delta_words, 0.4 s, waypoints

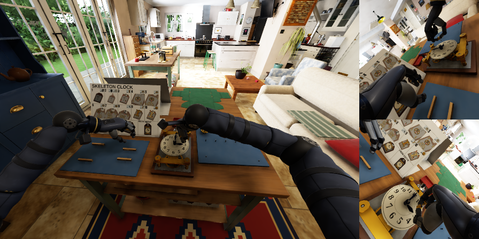R 9 400 389, 0 100 0, -26 0 97, 1, tips 18 34 106, 18 57 108, 7 45 63, -10 43 55, -22 42 51. L -240 403 398, 20 97 17, -74 26 -62, 25, tips 15 -27 124, 24 -67 125, 6 -67 125, -10 -41 66, -22 -39 60. Base. Camera 514, 0 60 80, 100 0 0

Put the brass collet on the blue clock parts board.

R right 116 down 15 near 3 tipaway 0 close 1t501510495i503488492m500499501r500500500l501499501 L right 1 open 1t500500500i499500500m500500500r500500500l500500500 B500500500
